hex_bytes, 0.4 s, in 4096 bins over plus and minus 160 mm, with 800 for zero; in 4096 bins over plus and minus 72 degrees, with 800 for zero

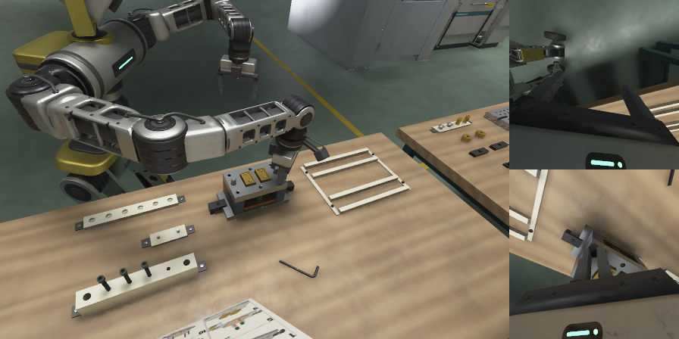R 116 519 502, 0 100 0, -39 0 -92, 12. L -23 470 855, 0 100 0, 99 0 -15, 106. Base. Camera 627, 5 70 71, 100 -8 0

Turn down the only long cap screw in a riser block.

8047F6801801802DAEFF9800800800800800800096800800800
